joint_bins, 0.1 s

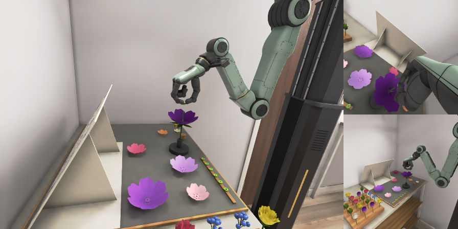R joints -21 1 140 1 -104 -1, 459 168 225, 0 0 -100, 93 38 0, 0, tips 22 41 128, 25 66 131, 8 52 85, -13 49 75. Torso joints 754. Base. Camera 437 836 391, 9 -95 -31, -99 -13 9

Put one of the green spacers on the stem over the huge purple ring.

128 126 126 128 132 128 0 128 128 128 128 128 128 128 128 128 128 128 128 128 128 128 128
